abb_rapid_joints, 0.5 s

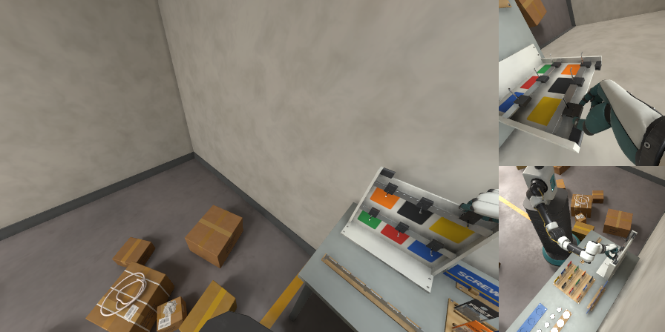R joints 49 41 53 -112 72 72, 646 -435 332, 63 -25 -73, 37 93 0, 14, tips 15 27 124, 15 68 125, 7 45 63, -10 42 57, -22 42 52. Torso joints 439. Base. Camera 72 32 751, 72 35 -60, 43 -90 0
MoveAbsJ [49.2,40.5,53.0,-112.4,71.9,71.9], vmax, fine, tool0;
g_MoveTo 14.4;
Set_thumb [15.0,26.9,124.4];
Set_index [15.3,67.8,125.1];
Set_middle [6.8,44.9,63.4];
Set_ring [-9.8,41.8,57.3];
Set_little [-21.8,41.6,51.9];
Set_torso [439.3];
Set_base [0.0,0.0,0.0];

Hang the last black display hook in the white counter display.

MoveAbsJ [48.4,40.2,51.5,-111.8,70.5,70.1], vmax, fine, tool0;
g_MoveTo 0.0;
Set_thumb [15.4,32.8,122.4];
Set_index [16.1,60.9,123.7];
Set_middle [6.8,44.9,63.3];
Set_ring [-9.9,41.1,57.8];
Set_little [-21.3,40.9,52.0];
Set_base [0.0,0.1,0.0];
